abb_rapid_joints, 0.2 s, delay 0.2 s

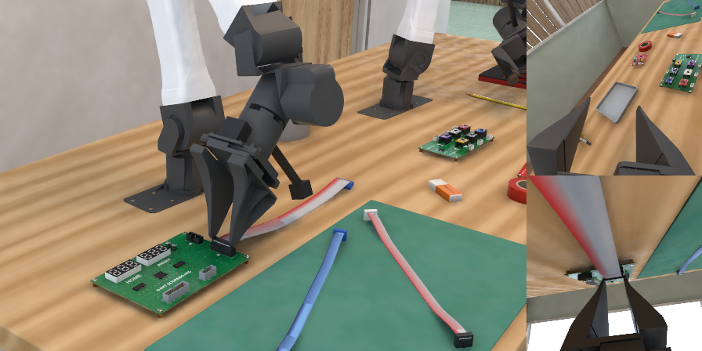R joints -7 -18 146 40 136 72, 251 -417 832, 6 -73 -69, 100 9 -1, 29. L joints -60 10 126 66 24 28, 301 387 931, 71 -59 -37, -68 -45 -58, 75. Camera 808 -1002 1242, -60 70 -38, 75 66 2
T_ROB_R: MoveAbsJ [-7.2,-17.7,145.7,39.8,135.5,72.4], vmax, fine, tool0;
T_ROB_R: g_MoveTo 29.2;
T_ROB_L: MoveAbsJ [-59.7,10.0,125.7,66.2,23.8,27.7], vmax, fine, tool0;
T_ROB_L: g_MoveTo 75.0;

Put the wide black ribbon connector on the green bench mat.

T_ROB_R: MoveAbsJ [-6.7,-18.3,145.0,41.0,136.0,72.4], vmax, fine, tool0;
T_ROB_R: g_MoveTo 19.2;
